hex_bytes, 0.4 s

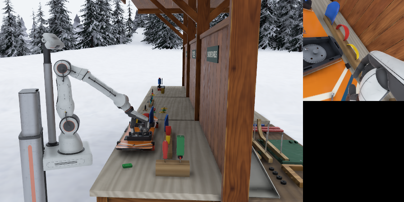R -75 556 1816, 3 100 -8, 92 0 39, 10, tips 24 44 155, 25 89 157, 9 61 105, -14 57 94, -30 56 84. Base. Camera 677, 0 17 99, 100 0 0

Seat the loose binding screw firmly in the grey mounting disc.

7F383782387B742994EE6800800800800800800800800800800800800800800800800800800
